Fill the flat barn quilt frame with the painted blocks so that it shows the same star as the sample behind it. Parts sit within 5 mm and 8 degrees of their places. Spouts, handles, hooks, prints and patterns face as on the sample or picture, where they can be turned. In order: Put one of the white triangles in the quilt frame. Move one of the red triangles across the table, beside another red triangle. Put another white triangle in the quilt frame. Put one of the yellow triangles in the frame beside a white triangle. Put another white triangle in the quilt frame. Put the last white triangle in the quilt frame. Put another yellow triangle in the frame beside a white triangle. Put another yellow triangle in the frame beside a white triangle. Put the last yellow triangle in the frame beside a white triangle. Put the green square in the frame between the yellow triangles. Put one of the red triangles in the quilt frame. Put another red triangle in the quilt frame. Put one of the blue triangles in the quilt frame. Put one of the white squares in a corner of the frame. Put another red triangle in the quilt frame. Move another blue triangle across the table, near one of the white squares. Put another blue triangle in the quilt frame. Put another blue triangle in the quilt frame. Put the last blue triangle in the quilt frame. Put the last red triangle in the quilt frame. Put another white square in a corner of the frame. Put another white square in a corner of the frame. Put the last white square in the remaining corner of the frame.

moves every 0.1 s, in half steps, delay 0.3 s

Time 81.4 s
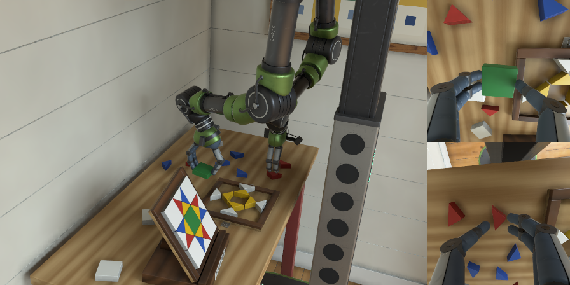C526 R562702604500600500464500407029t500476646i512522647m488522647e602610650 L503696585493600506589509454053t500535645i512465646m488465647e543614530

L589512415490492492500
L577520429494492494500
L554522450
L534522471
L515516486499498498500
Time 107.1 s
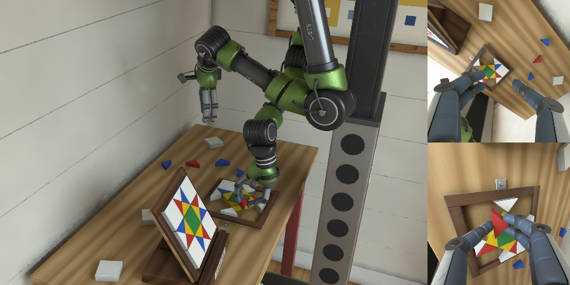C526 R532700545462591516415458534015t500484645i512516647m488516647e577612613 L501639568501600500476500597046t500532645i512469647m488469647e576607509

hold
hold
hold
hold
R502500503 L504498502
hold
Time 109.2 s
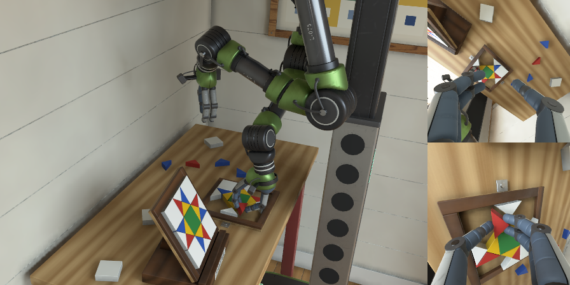C526 R531705545461591516416458534015t500484645i512516647m488516647e576611611 L501639568501600500474500596046t500532645i512469647m488469647e576607509

R498500501t500498500i500502500m500502500
Rt500497500i500503500m500503500
Rt500497500i500505500m500504500
Rt500495500i500506500m500506500
Ri500504500
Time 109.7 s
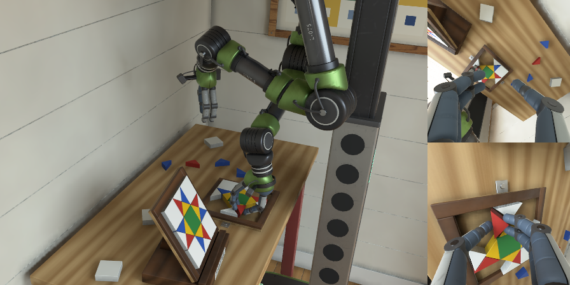C526 R530706545461591516416458534017t500482646i512516647m488516647e575611610 L501639568501600500474500596046t500532645i512469647m488469647e576607509

hold
hold
hold
hold
hold
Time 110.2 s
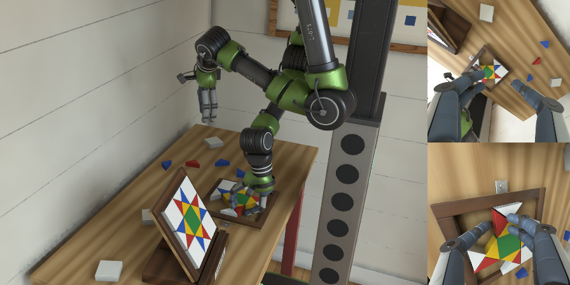C526 R530706545461591516416458534029t500476646i512522647m488523647e575611610 L501639568501600500474500596046t500532645i512469647m488469647e576607509

R501490502
R501476502
R503454512
R503434533499500498500
R505430564500500496500 L500500507
R507442598498502492500 L493498516
R508462625497502490500 L483500531
R510480640497500490500 L469500546501500502500
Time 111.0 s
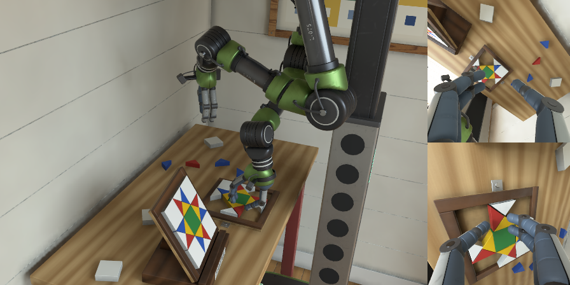C526 R530700547461591515416458534029t500476646i512522647m488523647e577612614 L500639568501600500474500597046t500532645i512469647m488469647e576607509

R512492646497500490500 L459504561
R513498645497500490500 L451508571503500501500
R515500644497500490500 L450514576503500501500
R515500644497500490500 L448520577505500501500
R518498645497500490500 L450528576
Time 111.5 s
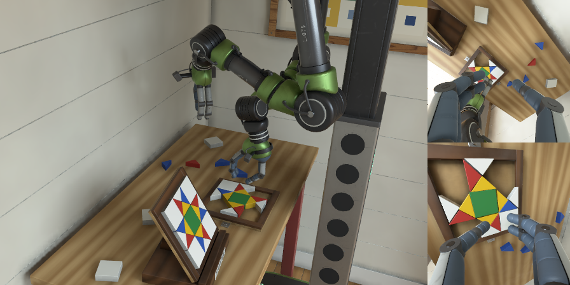C526 R531692571467593513414464535029t500476646i512522647m488523647e589614633 L496640575500600500474500596046t500532645i512469647m488469647e569609511

R520498644497500490500 L450534573
R523500642498500489500 L452542572504500502500
R525500641498500489500 L454548569
R526500640498502489500 L457556565
R531500640498502489500 L457560560503500501500
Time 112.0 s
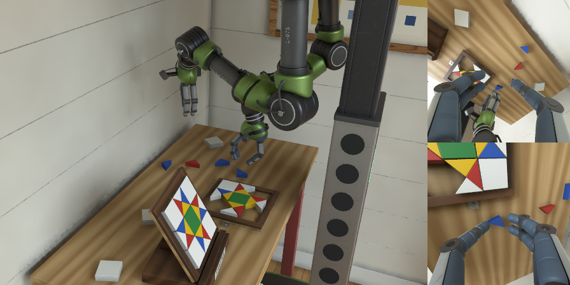C526 R533692601474596509411473536029t500476646i512522647m488523647e606611640 L485644590500600503474498596046t500532645i512469647m488469647e554613520

R532500641498500489500 L459566557504500502500
R535500639498500489500 L463570552
R534500640499500491500 L468576549
R529500641 L470580543503500501500
R528500643502500496500 L472584540
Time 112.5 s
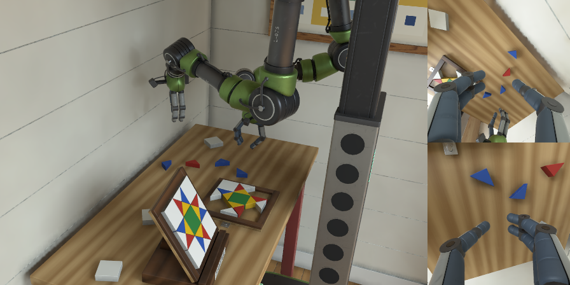C526 R538692630482598506409480537029t500476646i512522647m488523647e615609628 L475656604500600504474496596046t500532645i512469647m488469647e544614528

R528500643504498495500 L476586535503500501500
R535500642505498493500 L481588530
R541500641503498489500 L485590525
R547498639502498487500 L489592520503500501500
R553498638498500485500 L491594517
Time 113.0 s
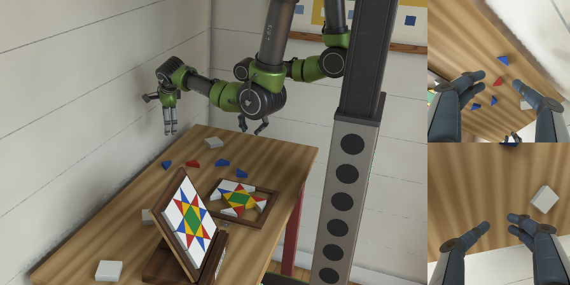C526 R544692660485599505409484537029t500476646i512522647m488523647e605611617 L468673613500600505474495596046t500532645i512469647m488469647e537613535

R554498624495500484500 L493590511
R553498601493502483500 L494580506
R544498574492504486500 L497562502
R531498553496502489500 L500544500
R518498534 L502526499
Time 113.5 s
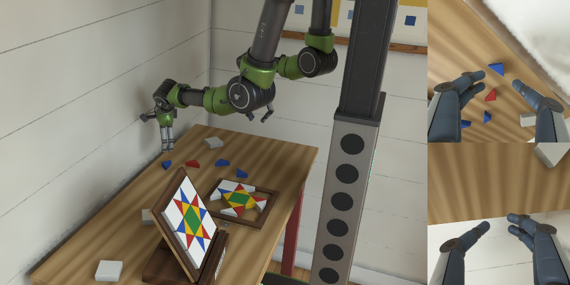C526 R555692690494600503407494537029t500476646i512522647m488523647e588614627 L465695618500600506474494596046t500532645i512469647m488469647e529611543

R510498517
hold
hold
hold
hold
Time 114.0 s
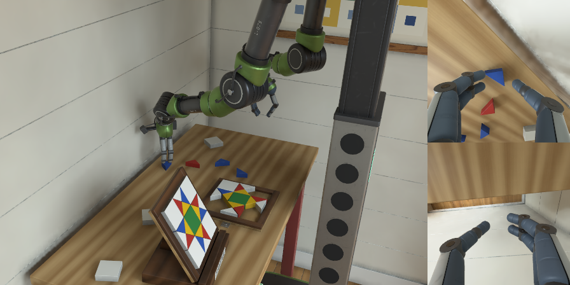C526 R560692699500600500407500538029t500476646i512522647m488523647e584614633 L465702619499600507474494596046t500532645i512469647m488469647e527610545

hold
R499498498 L501498497
R498498497 L500498496
hold
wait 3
L502516499501500502500
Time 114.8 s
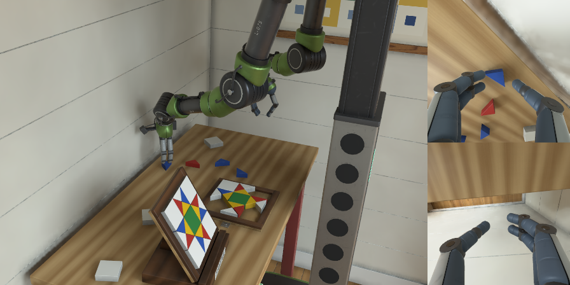C526 R560692699500600500407500538029t500476646i512522647m488523647e584614633 L465702619499600507474493596046t500532645i512469647m488469647e527610545

L502532499
L502540499
L501536497t500496500i500504500m500505500
L501526497t500488500i500512500m500512500
Lt500488500i500512500m500513500
L503506498t500488500i500512500m500512500
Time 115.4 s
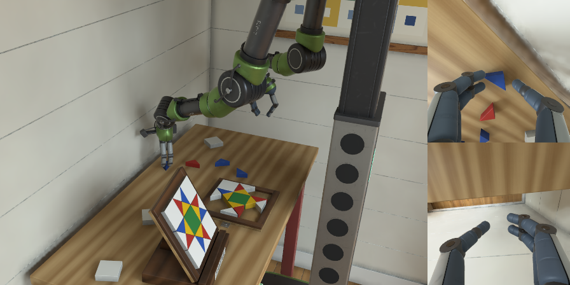C526 R559692699500600500407500538029t500476646i512522647m488523647e584614633 L465706619499600507474493596046t500532645i512469647m488469647e525609546

Lt500497499i500502499m500503499
Lt500495498i500503499m500504498
Lm500504498
Lt500494498i500504499m500506498
hold
